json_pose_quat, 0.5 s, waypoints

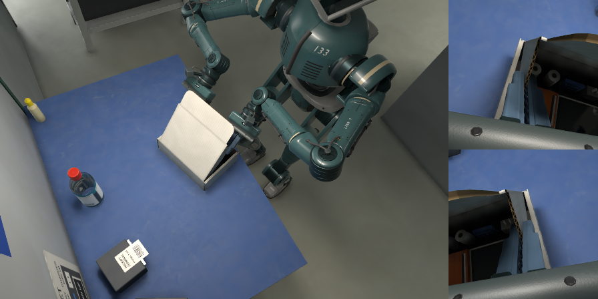R 500 -129 149, 77 12 -62, 11 -99 -6, 2. L 461 78 148, 76 17 -62, 27 -96 6, 2. Base. Camera 847 426 1136, -34 -32 -89, -80 60 9
{"right": {"position": [0.500, -0.129, 0.149], "rotation": [0.049, -0.900, -0.035, -0.431], "gripper": 0.002}, "left": {"position": [0.461, 0.078, 0.148], "rotation": [0.031, -0.891, -0.136, -0.432], "gripper": 0.002}, "base": [0.000, 0.000, 0.000]}

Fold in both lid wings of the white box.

{"right": {"position": [0.500, -0.129, 0.148], "rotation": [0.051, -0.901, -0.035, -0.429], "gripper": 0.000}, "left": {"position": [0.462, 0.078, 0.147], "rotation": [0.035, -0.893, -0.138, -0.428], "gripper": 0.026}}
